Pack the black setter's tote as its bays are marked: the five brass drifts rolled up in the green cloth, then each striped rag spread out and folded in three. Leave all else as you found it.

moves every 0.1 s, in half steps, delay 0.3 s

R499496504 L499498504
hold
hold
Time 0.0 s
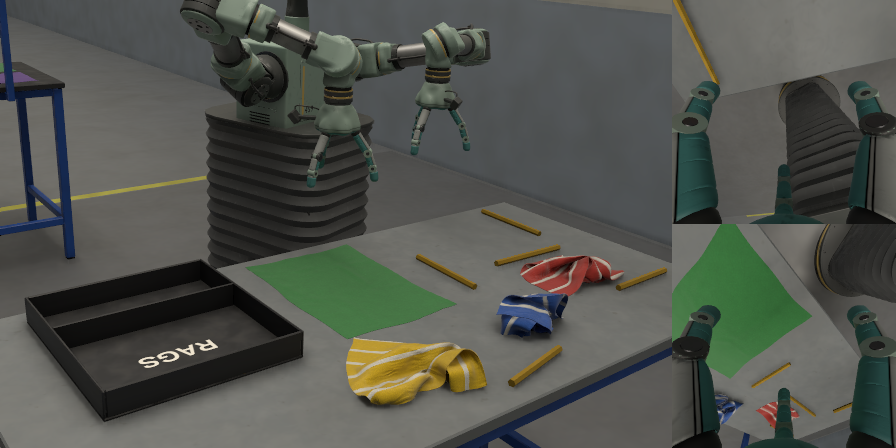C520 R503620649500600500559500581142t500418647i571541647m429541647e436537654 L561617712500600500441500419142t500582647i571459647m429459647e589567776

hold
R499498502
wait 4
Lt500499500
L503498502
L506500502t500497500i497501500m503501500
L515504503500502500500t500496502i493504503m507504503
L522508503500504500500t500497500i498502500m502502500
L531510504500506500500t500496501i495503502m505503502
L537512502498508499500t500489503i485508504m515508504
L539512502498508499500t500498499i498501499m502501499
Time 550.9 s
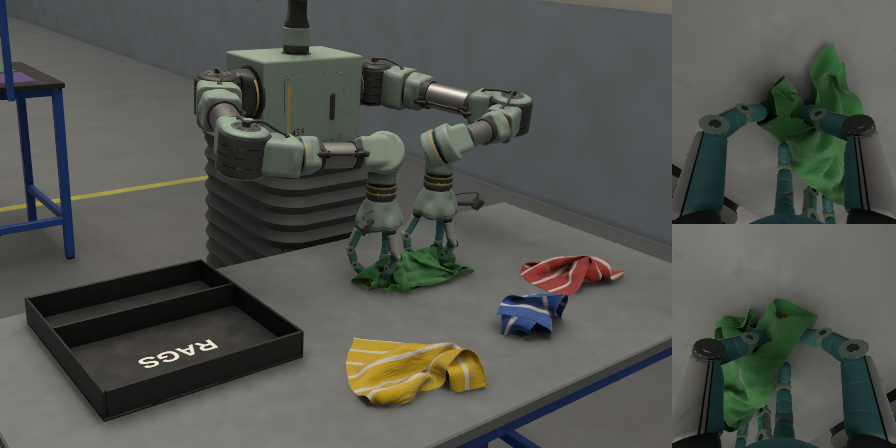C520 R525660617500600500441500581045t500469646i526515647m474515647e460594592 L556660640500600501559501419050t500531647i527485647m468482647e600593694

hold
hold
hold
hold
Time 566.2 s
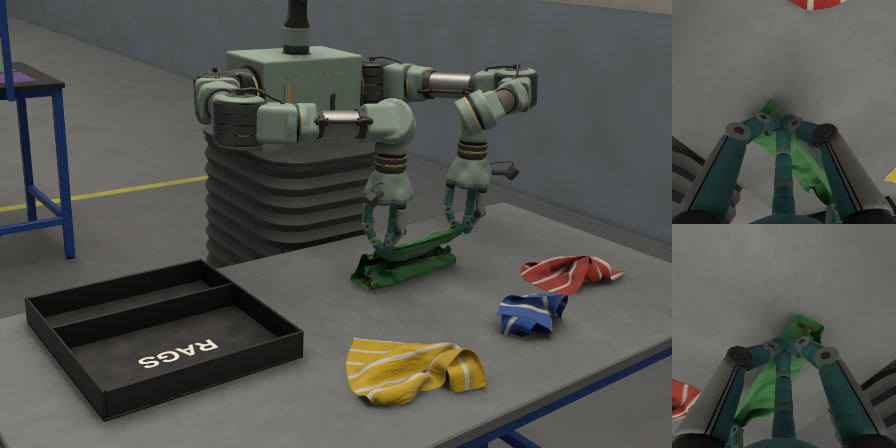C520 R527640606500600500441500581000t500493647i507504648m493503647e457579591 L570640637501600500560499420001t500506648i508493648m492494647e604578700

R469476544 L468476546
R466478545 L466476545
R466478545 L466476545
R467478543 L469476544
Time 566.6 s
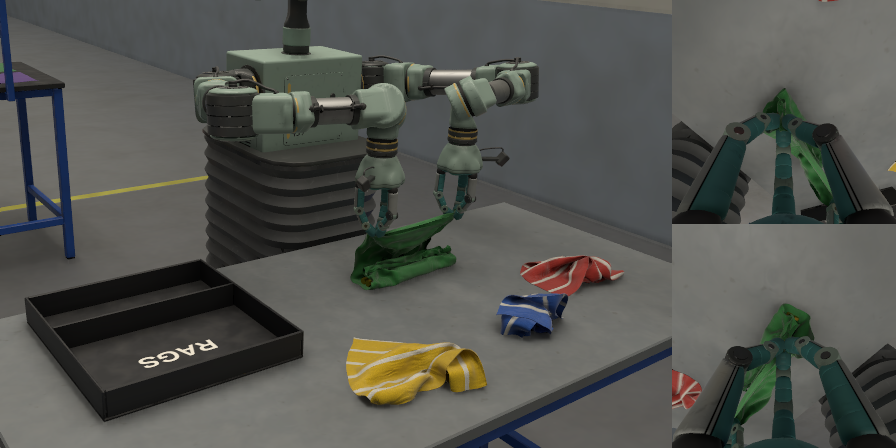C520 R523635612500600500440500580000t500493647i507504648m493503647e455576591 L566635643501600500559499420001t500506648i508493648m492494647e605576702

R469478540 L471478541
R474480536 L474482536
R480486527 L480486527
R485490519 L485490519
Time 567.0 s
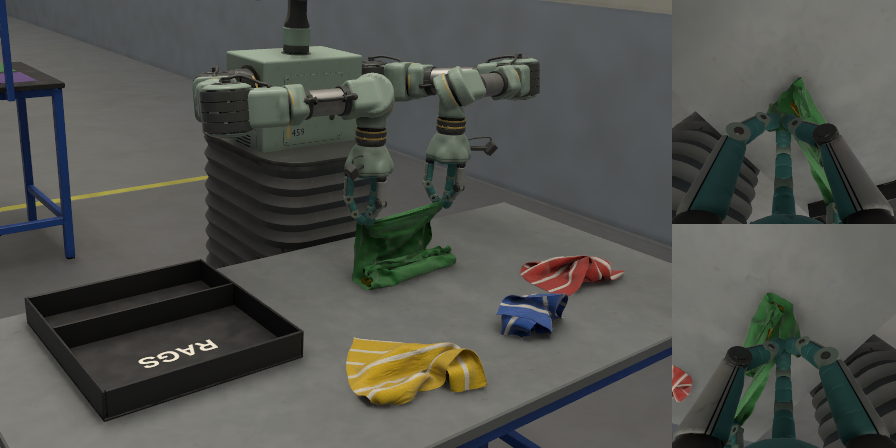C520 R517632619500600500440500580000t500493647i507504648m493503647e453574591 L560632650501600499560499420001t500506648i508493648m492494647e605574705

hold
hold
hold
hold
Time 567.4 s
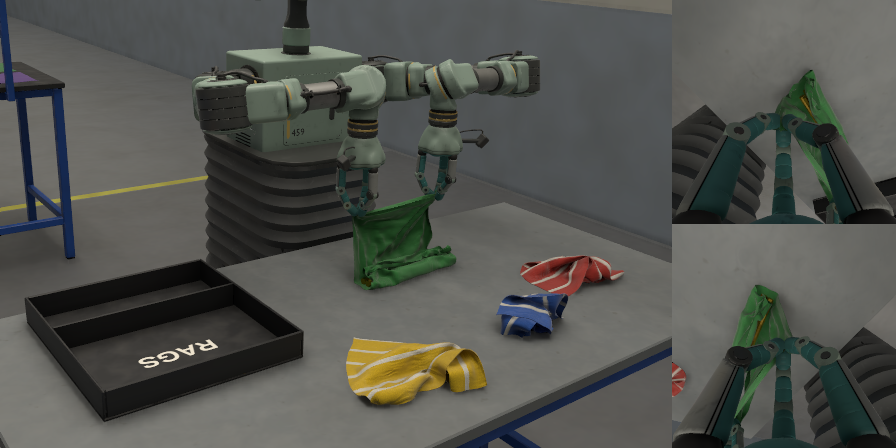C520 R515630623500600500440500580000t500493647i507504648m493503647e452574591 L558630654501600499559499420001t500506648i508493648m492494647e606573705

hold
hold
hold
hold
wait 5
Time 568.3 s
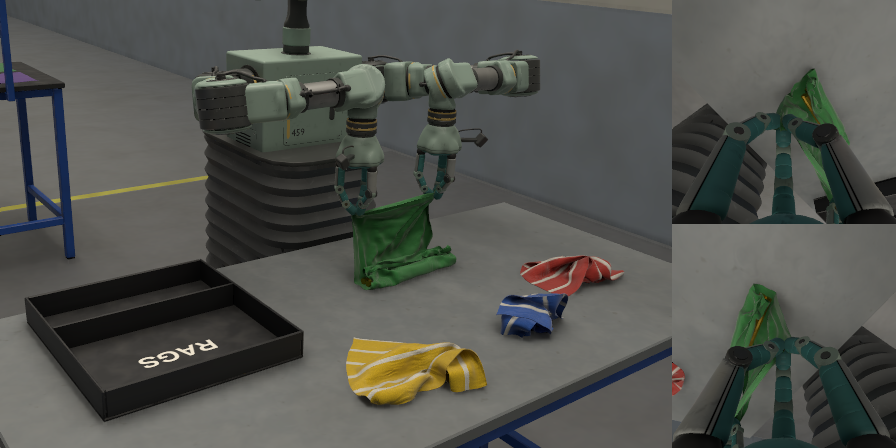C520 R514630623500600500440500580000t500493647i507504648m493503647e452574591 L557630655500600500559500420001t500506648i508493648m492494647e606573705

hold
hold
hold
hold
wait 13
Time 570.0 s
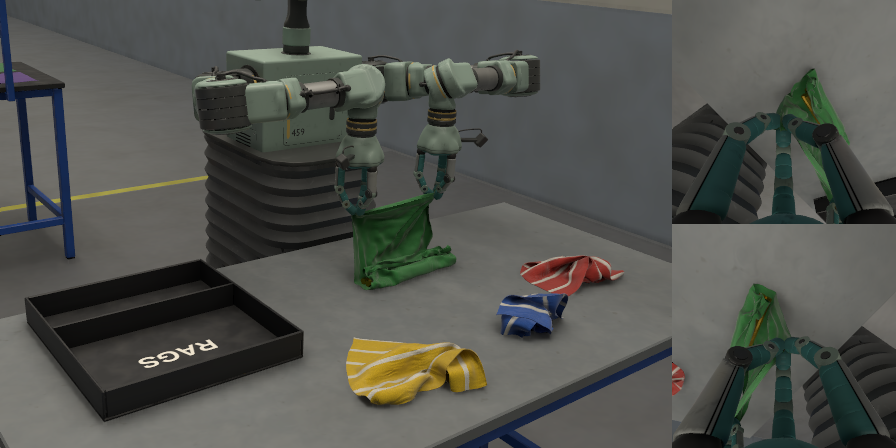C520 R514630623500600500440500580000t500493647i507504648m493503647e452574591 L557630655500600500559500420001t500506648i508493648m492494647e606573705

hold
hold
hold
hold
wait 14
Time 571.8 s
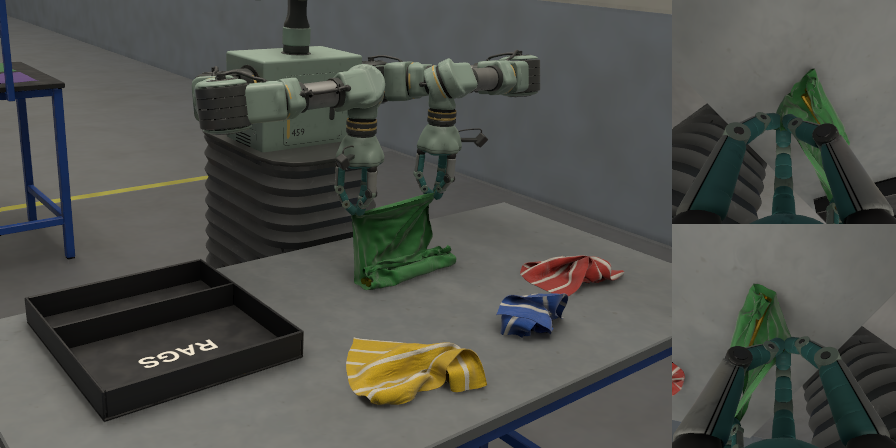C520 R514630623500600500440500580000t500493647i507504648m493503647e452574591 L557630655500600500559500420001t500506648i508493648m492494647e606573705

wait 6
L499496502
R500496500 L500494500
R502496497 L501490498
R504494493 L503486495
R508494491 L504484493
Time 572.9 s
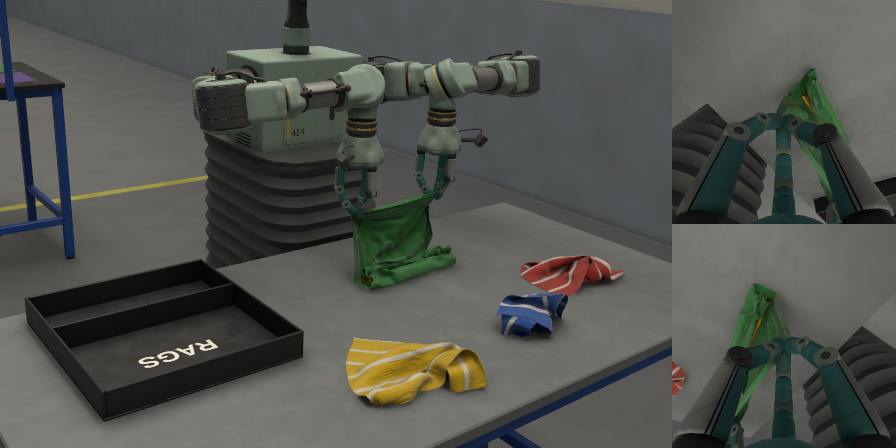C520 R514630623500600500440500580000t500493647i507504648m493503647e452574591 L557630655500600500559500420001t500506648i508493648m492494647e606573705

R509494489 L505482492
R509494489 L505480489
R508492488500502500500 L505480489
R509492487 L505480489502502501500
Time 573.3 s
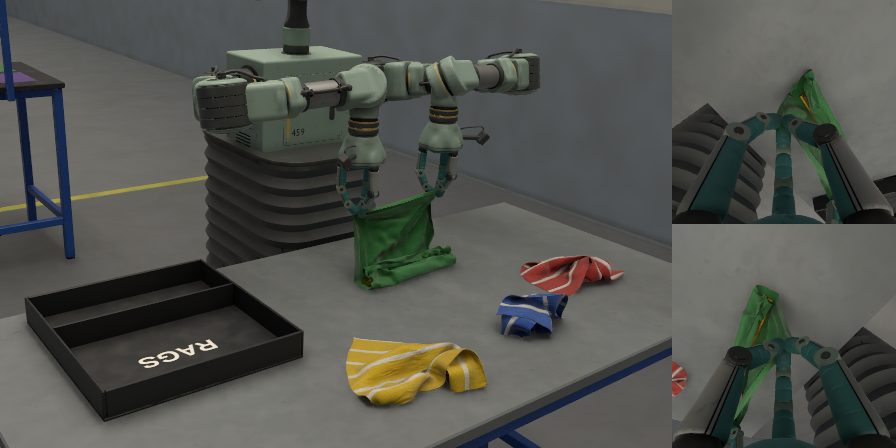C520 R515629622500600500440500580000t500493647i507504648m493503647e452573591 L558628654500600500559500420001t500506648i508493648m492494647e605572705

R509492487 L507480490
R509490489 L508478488
R509490489 L508478488
R509488489 L508478488
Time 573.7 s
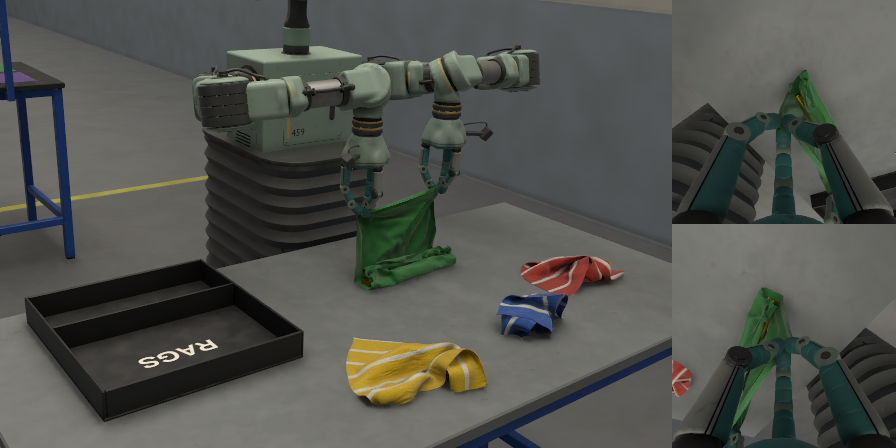C520 R517628620500600500441500581000t500493647i507504648m493503647e453573591 L559625652500600500559500419001t500506648i508493648m492494647e605570705

R508486488 L507480490
R508484488 L507480490
R508482488 L507480490
R508482488 L508480488
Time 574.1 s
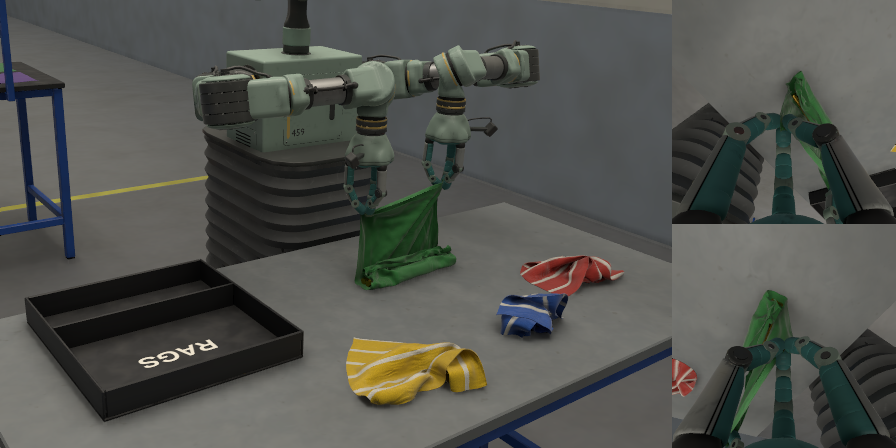C520 R519627617500600500441500581000t500493647i507504648m493503647e453572591 L561622649500600501559501419001t500506648i508493648m492494647e604568704

R509482489 L509480489
R509480489 L509478489
R508480491 L508478491
R505482492 L507480490
